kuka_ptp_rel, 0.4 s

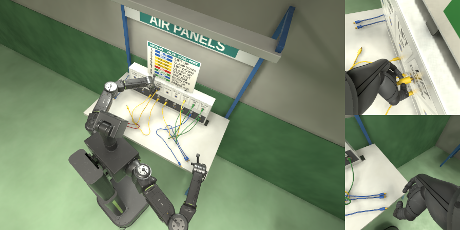R joints 75 105 -72 127 90 -62 85, 391 -376 1048, 10 61 -78, 65 -64 -42, 14, tips 14 21 90, 14 58 91, 5 37 62, -9 34 56, -18 33 50. L joints 95 40 -101 66 83 -65 153, 702 278 1010, 63 -46 -63, 18 -70 69, 2, tips 13 -29 90, 15 -49 92, 6 -38 53, -9 -36 47, -18 -35 43. Torso joints 736. Base. Camera -119 -470 2212, 49 33 -81, 67 -74 10

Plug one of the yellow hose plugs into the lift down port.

R: GRIP(13.9)
L: PTP_REL {A1 0.03, A2 0.54, A3 -0.11, A4 1.13, A5 -0.33, A6 0.04, A7 0.67}
L: GRIP(0.0)
L: SET_thumb({thumb_x -0.3, thumb_y 5.8, thumb_z 5.0})
L: SET_index({index_x -1.3, index_y -4.8, index_z 4.5})
L: SET_middle({middle_x 0.0, middle_y 0.5, middle_z 2.6})
L: SET_ring({ring_x 0.2, ring_y 0.7, ring_z 1.8})
L: SET_little({little_x -0.2, little_y 0.0, little_z 1.0})
